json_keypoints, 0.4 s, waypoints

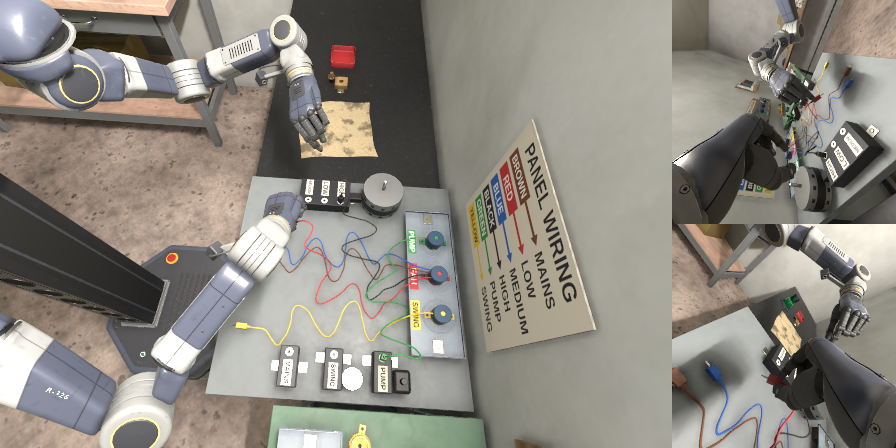R 478 84 99, 27 22 -94, -17 97 18, 1, tips 16 34 124, 16 56 125, 6 45 63, -10 42 57, -22 42 51. L 531 259 171, 53 -34 -78, 14 94 -31, 10, tips 15 -29 124, 15 -65 126, 7 -44 74, -10 -41 66, -21 -39 59. Base. Camera 577 -251 752, 0 46 -89, 100 5 3
{"right": {"points": [446.0, 57.7, 211.3, 480.2, 73.5, 96.8, 476.5, 94.3, 100.6], "thumb": [15.5, 34.1, 124.2], "index": [16.0, 56.1, 125.4], "middle": [6.4, 45.1, 63.1], "ring": [-9.9, 42.4, 56.6], "little": [-22.0, 41.6, 51.4]}, "left": {"points": [467.4, 300.2, 264.2, 533.4, 273.6, 166.4, 529.1, 245.2, 175.9], "thumb": [14.8, -29.0, 123.9], "index": [14.9, -64.8, 125.9], "middle": [6.6, -43.7, 74.4], "ring": [-9.6, -40.6, 65.8], "little": [-21.1, -39.0, 59.2]}, "base": [0.0, 0.0, 0.000]}

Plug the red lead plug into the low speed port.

{"right": {"points": [454.3, 118.5, 185.8, 530.2, 149.0, 97.4, 521.9, 167.1, 98.9], "thumb": [17.5, 48.1, 119.2], "index": [18.1, 42.4, 119.7], "middle": [6.4, 45.0, 63.6], "ring": [-10.0, 42.1, 56.8], "little": [-21.4, 40.8, 51.9]}, "left": {"points": [467.5, 300.7, 264.1, 533.5, 274.1, 166.3, 529.1, 245.4, 175.8], "thumb": [14.9, -28.8, 123.9], "index": [14.8, -64.7, 125.9], "middle": [6.5, -43.9, 74.4], "ring": [-9.7, -40.6, 65.3], "little": [-21.6, -39.5, 59.0]}}
